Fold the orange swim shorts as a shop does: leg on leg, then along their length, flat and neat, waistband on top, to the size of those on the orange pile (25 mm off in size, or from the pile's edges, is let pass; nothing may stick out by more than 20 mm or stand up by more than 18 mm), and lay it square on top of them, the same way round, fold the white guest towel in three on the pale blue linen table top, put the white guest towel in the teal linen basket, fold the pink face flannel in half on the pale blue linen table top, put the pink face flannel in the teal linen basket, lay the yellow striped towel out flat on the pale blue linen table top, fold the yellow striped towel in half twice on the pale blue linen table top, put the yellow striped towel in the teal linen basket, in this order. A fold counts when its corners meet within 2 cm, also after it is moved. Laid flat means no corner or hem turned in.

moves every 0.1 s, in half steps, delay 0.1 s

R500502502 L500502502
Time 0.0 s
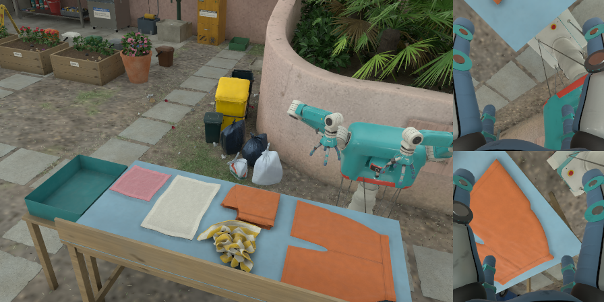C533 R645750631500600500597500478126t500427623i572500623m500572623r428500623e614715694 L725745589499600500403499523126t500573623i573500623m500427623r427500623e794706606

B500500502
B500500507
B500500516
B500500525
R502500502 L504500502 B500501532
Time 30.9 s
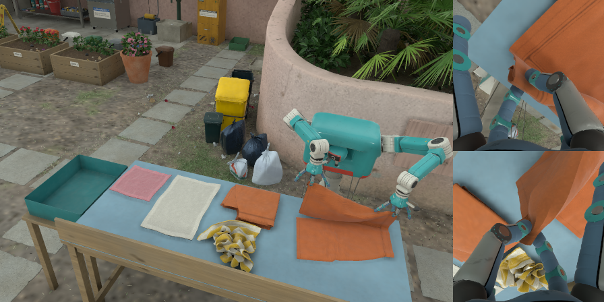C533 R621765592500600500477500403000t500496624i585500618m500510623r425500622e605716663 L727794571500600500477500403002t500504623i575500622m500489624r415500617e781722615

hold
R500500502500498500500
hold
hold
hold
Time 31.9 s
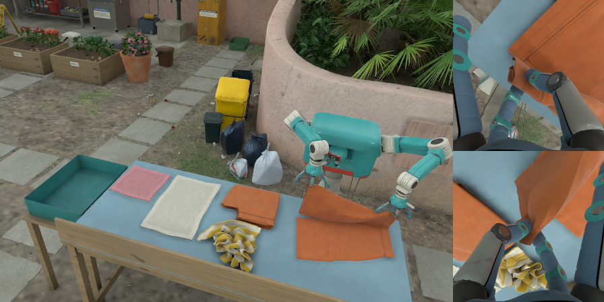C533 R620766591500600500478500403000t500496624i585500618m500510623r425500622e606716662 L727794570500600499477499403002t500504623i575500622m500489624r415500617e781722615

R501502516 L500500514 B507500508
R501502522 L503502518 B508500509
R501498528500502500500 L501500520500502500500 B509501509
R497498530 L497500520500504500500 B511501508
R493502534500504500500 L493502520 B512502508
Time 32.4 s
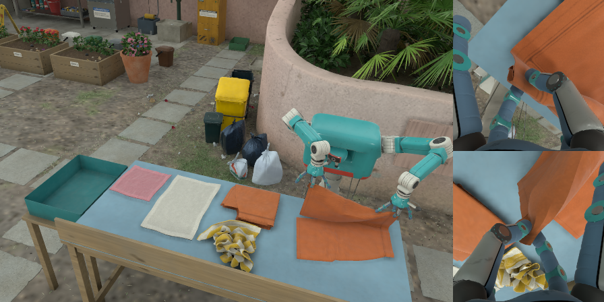C533 R622766590500600500479500402000t500496624i585500618m500510623r425500622e602712660 L729794571500600500479499402002t500504623i575500622m500489624r415500617e783720615

R493502536500504500500 L491502520500504500500 B513502509
R493500540500504500500 L491500524500504500500 B514503509
R491500542500504500500e479476533 L489500524500504500500 B515503508
R489500544500506500500 L487502524500504500500 B515504506
R488500548500506500500 L485502526500506500500 B515504506
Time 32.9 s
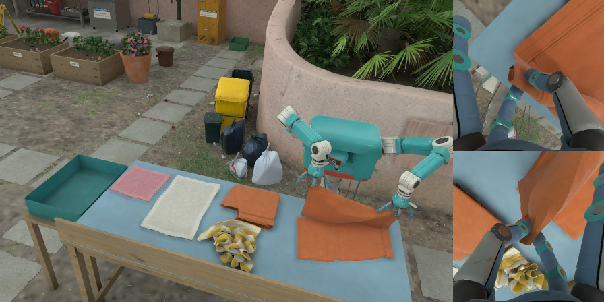C533 R623766589500600500480500402000t500496624i585500618m500510623r425500622e595707656 L730794571500600500480499402002t500504623i575500622m500489624r415500617e785719613

R490500548500506500500 L485500526500506500500 B516505506
R489500546500506500500 L487500526500506500500 B517505506
R489502546500506502500 L487502526500506500500 B517506503
R490500554500506502500 L489500532500506500500 B517506505
R504486572498504502500e481490531 L502492548498504500500 B517507506
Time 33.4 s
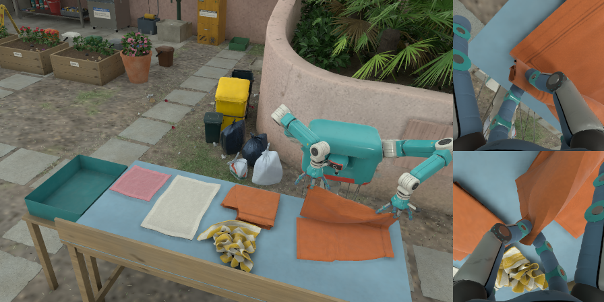C533 R620767587500600501479501402000t500496624i585500618m500510623r425500622e586702653 L727795569500600501479501402002t500504623i575500622m500489624r415500617e787717610

R525470591496502504500e485498516 L518482567496504502500 B516507505
R516480576496504502500e484508503 L510490556498504502500 B515508506
R493504542 L493504528500504500500 B514508508
R487506534502504500500 L489502522500504498500 B514508508
R490494548500504500500 L489492534500504498500 B513508510
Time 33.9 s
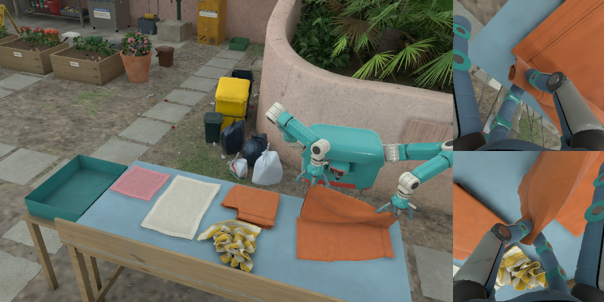C533 R622766589500600500478500402000t500496624i585500618m500510623r425500622e579697654 L729795570499600500478500402002t500504623i575500622m500489624r415500617e792714609

R488494548 L487492536 B513508510
R493502532502504500500 L491502520502502498500 B513508508
R493500530 L491504516500504500500 B512507506
R489496534500504500500 L487500518500504500500 B511507504
R489498530500504500500 L487498518 B509507505
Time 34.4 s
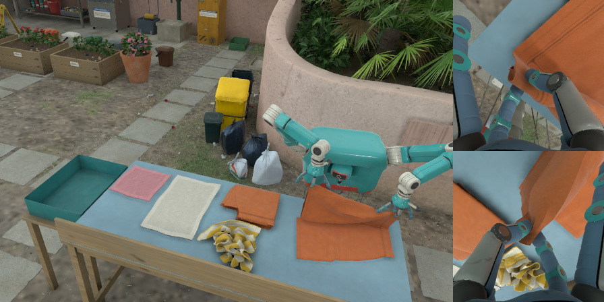C533 R622766590500600500479500402000t500496624i585500618m500510623r425500622e574698651 L729795571499600500478500402002t500504623i575500622m500489624r415500617e792712607

R495500520 L492500512500502500500 B508506505
R499498518500502500500 L494500512 B506506505
R499498516 B504506505
R498498512 L498500508 B503506505
R500498508 L500500506
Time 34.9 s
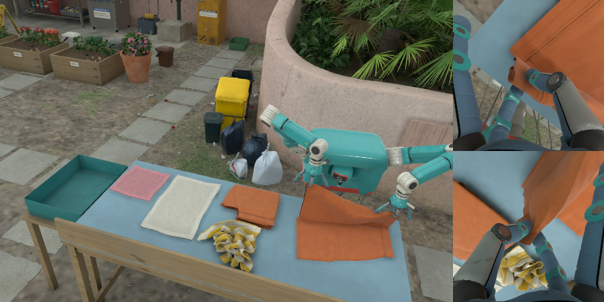C533 R620766591500600500477500403000t500496624i585500618m500510623r425500622e570698650 L727794571500600500477500403002t500504623i575500622m500489624r415500617e791711604

hold
L498500504
R500498508e523502457
R500498506 L498500504e469514469
R500498506500502500500 L498500504500502500500
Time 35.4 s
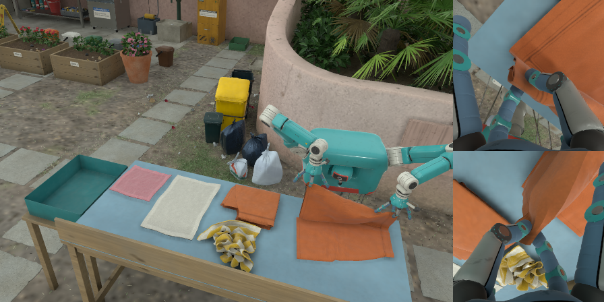C533 R621766591500600500478500402000t500496624i585500618m500510623r425500622e571698650 L727794571499600500478500403002t500504623i575500622m500489624r415500617e791711604

hold
hold
R500498504 L500500504
hold
R500504506 L502502506 B500500500
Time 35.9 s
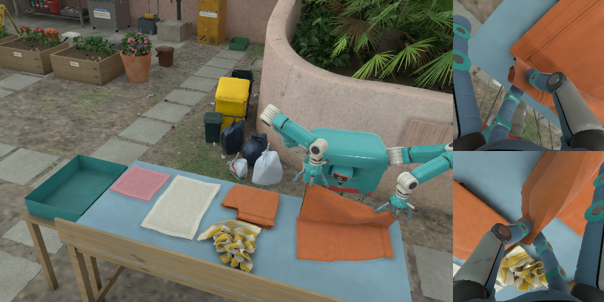C533 R621766591500600500477500403000t500496624i585500618m500510623r425500622e571698651 L727794571499600500477500403002t500504623i575500622m500489624r415500617e791711604

L502502506
hold
hold
hold
hold
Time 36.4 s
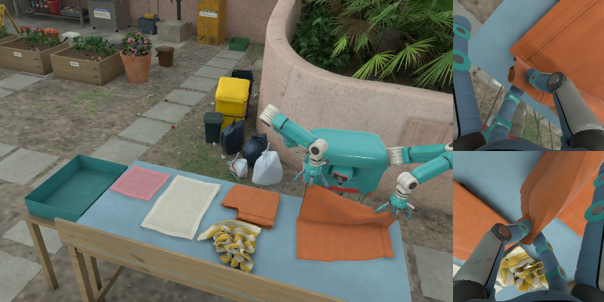C533 R620766591500600500477500403000t500496624i585500618m500510623r425500622e571698651 L727795571499600500477500403002t500504623i575500622m500489624r415500617e791711605

hold
hold
hold
hold
hold
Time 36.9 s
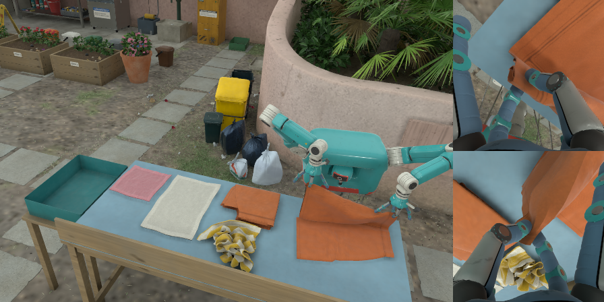C533 R620766591500600500477500403000t500496624i585500618m500510623r425500622e571698650 L727795571499600500477500403002t500504623i575500622m500489624r415500617e791711604

hold
hold
hold
hold
hold
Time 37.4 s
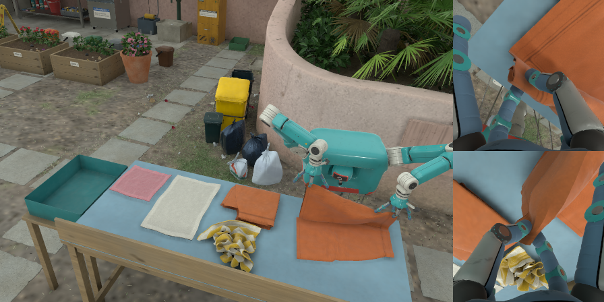C533 R620766591500600500477500403000t500496624i585500618m500510623r425500622e571698650 L727795571499600500477500403002t500504623i575500622m500489624r415500617e791711604

hold
hold
hold
hold
hold
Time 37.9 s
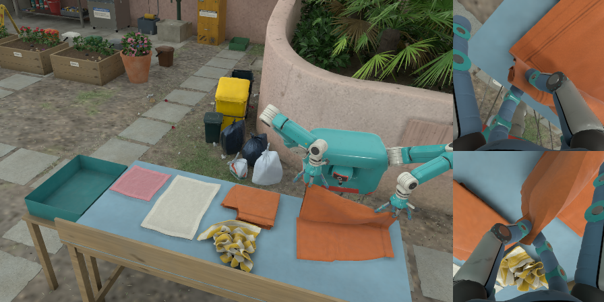C533 R620766591500600500477500403000t500496624i585500618m500510623r425500622e571698650 L727795571499600500477500403002t500504623i575500622m500489624r415500617e791711604

R498498498 L500500500
R498500488e518516437 L498500496502500500500
R495504480502500500500e516524427 L498502494504500500500
R495506474504500500500e520524425 L498504492504500498500
R493506470504500498500e528520423 L496504488504500498500
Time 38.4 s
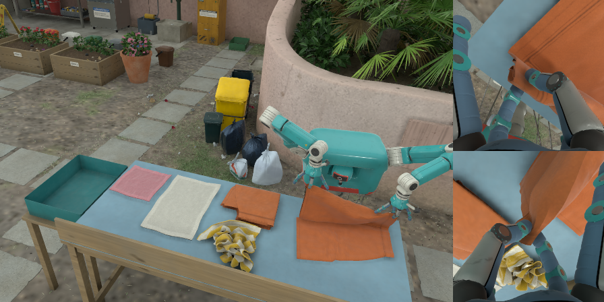C533 R620767588500600501477500403000t500496624i585500618m500510623r425500622e570700648 L727795570499600501477501403002t500504623i575500622m500489624r415500617e790711604

R491508464504500498500 L496504486506500500500
R491514460504500498500 L495506482506500498500
R491518458504500500500 L495510482506498498500
R489520458504500500500 L495510482506498498500
R489520460504500498500 L495510482506500498500
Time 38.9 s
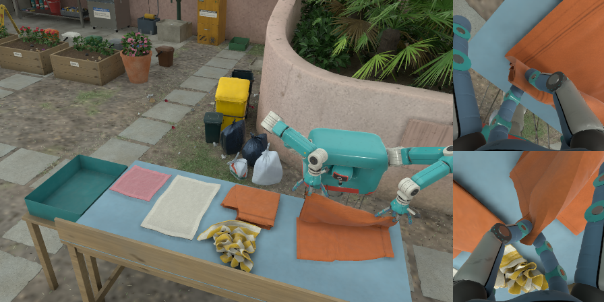C533 R617770577501600505477505403000t500496624i585500618m500510623r425500622e572703639 L726796564501600507477507403002t500504623i575500622m500489624r415500617e786713600

R491524460504500498500 L495510484506500498500
R491526460504500500500 L495512484506500498500
R491528464506500500500e545542415 L497514484506500498500
R491532468506500500500e545546417 L497514484506500498500
R491536470506500500500e543552417 L497516484506500498500
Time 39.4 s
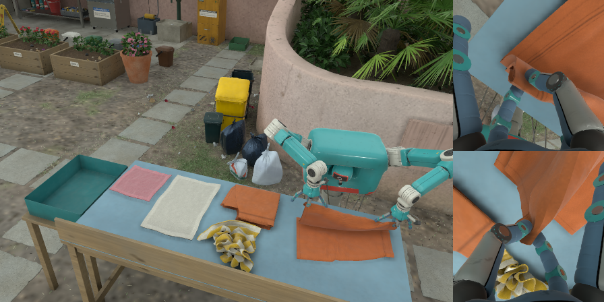C533 R614777565502599510478510403000t500496624i585500618m500510623r425500622e576707629 L725800559503599513477513404002t500504623i575500622m500488624r415500617e782717595

R493538474506498500500 L496516486506500498500
R495542478506498500500 L496518490506500498500
R497546482506498500500 L498520492506500498500
R500550486508496500500 L498520492506500498500
R502552492510494500500 L498522494506502498500
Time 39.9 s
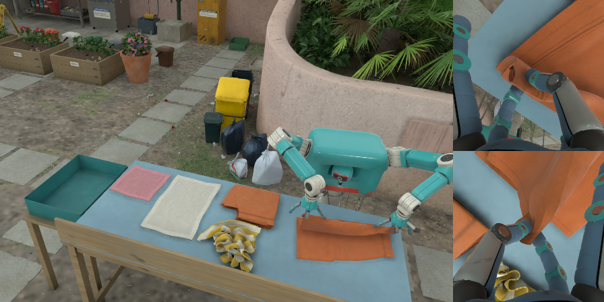C533 R612787555503599514477515404000t500496624i585500618m500510623r425500622e580714619 L724804554504598519478520405002t500504623i575500622m500488624r415500617e778721591

R504554498510494500500 L498524498508502498500
R506558504510492500500 L498524502508504498500
R508562508512492500500e556582430 L496524504508504496500
R510564512512490500500 L496526506508504496500
R513564518512490502500 L498528510510504498500
